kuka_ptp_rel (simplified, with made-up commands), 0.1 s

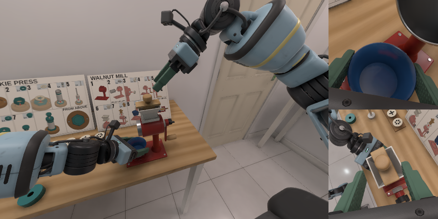R joints 137 46 -75 98 -62 75 -12, 510 -119 318, 20 63 -75, 95 -31 -1, 54. L joints 136 26 -123 113 32 -21 -103, 529 -29 51, 44 -68 -59, -84 -54 1, 84. Torso joints 390. Base. Camera 204 -30 433, 78 -28 -55, -34 -94 0

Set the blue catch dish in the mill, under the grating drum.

R: PTP_REL {A1 0.96, A2 2.26, A3 -0.88, A4 -0.55, A5 1.64, A6 1.00, A7 -2.44}
L: PTP_REL {A1 -0.66, A2 0.11, A3 0.21, A4 0.02, A5 -0.66, A6 -0.31, A7 0.05}
L: GRIP(80.3)
